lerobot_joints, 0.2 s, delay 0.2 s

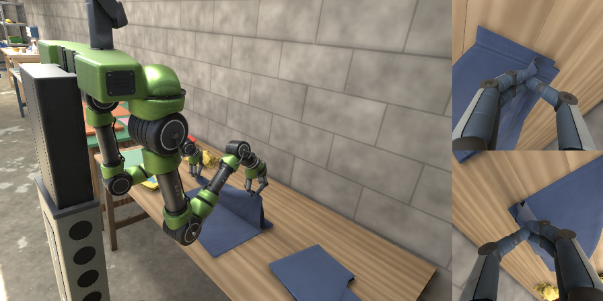R joints -10 8 124 -23 -87 -152, 549 -189 213, 17 0 -98, -89 42 -16, 0, tips 0 -5 141, 12 7 145, -12 7 145. L joints -3 0 115 -16 -67 -156, 548 227 111, 18 0 -98, 92 34 17, 0, tips 0 6 142, 12 -5 144, -12 -6 144. Torso joints 645. Base. Camera -271 -877 850, 62 68 -39, 76 -65 7
{"right_j1.pos": -9.7, "right_j2.pos": 8.2, "right_j3.pos": 123.6, "right_j4.pos": -22.8, "right_j5.pos": -87.0, "right_j6.pos": -152.4, "right_grip.pos": 0, "right_thumb_x.pos": 0.0, "right_thumb_y.pos": -4.8, "right_thumb_z.pos": 141.2, "right_index_x.pos": 11.5, "right_index_y.pos": 7.0, "right_index_z.pos": 144.9, "right_middle_x.pos": -11.5, "right_middle_y.pos": 6.5, "right_middle_z.pos": 144.6, "left_j1.pos": -3.0, "left_j2.pos": -0.3, "left_j3.pos": 114.8, "left_j4.pos": -16.3, "left_j5.pos": -67.4, "left_j6.pos": -156.0, "left_grip.pos": 0, "left_thumb_x.pos": 0.0, "left_thumb_y.pos": 5.8, "left_thumb_z.pos": 141.6, "left_index_x.pos": 11.5, "left_index_y.pos": -5.5, "left_index_z.pos": 143.6, "left_middle_x.pos": -11.5, "left_middle_y.pos": -5.7, "left_middle_z.pos": 143.8, "t1.pos": 645.3, "forward.pos": 0.0, "left.pos": 0.0, "turn_left.pos": 0.0}

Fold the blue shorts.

{"right_j1.pos": -9.7, "right_j2.pos": 8.2, "right_j3.pos": 123.6, "right_j4.pos": -22.8, "right_j5.pos": -87.0, "right_j6.pos": -152.5, "right_grip.pos": 0, "right_thumb_x.pos": 0.0, "right_thumb_y.pos": 14.1, "right_thumb_z.pos": 130.2, "right_index_x.pos": 11.5, "right_index_y.pos": -10.0, "right_index_z.pos": 136.6, "right_middle_x.pos": -11.5, "right_middle_y.pos": -11.2, "right_middle_z.pos": 135.6, "left_j1.pos": -3.0, "left_j2.pos": -0.2, "left_j3.pos": 114.7, "left_j4.pos": -16.3, "left_j5.pos": -67.4, "left_j6.pos": -156.0, "left_grip.pos": 0, "left_thumb_x.pos": 0.0, "left_thumb_y.pos": -13.0, "left_thumb_z.pos": 130.6, "left_index_x.pos": 11.5, "left_index_y.pos": 8.5, "left_index_z.pos": 136.1, "left_middle_x.pos": -11.5, "left_middle_y.pos": 10.2, "left_middle_z.pos": 136.1, "t1.pos": 645.3, "forward.pos": -0.4, "left.pos": 0.0, "turn_left.pos": 0.0}
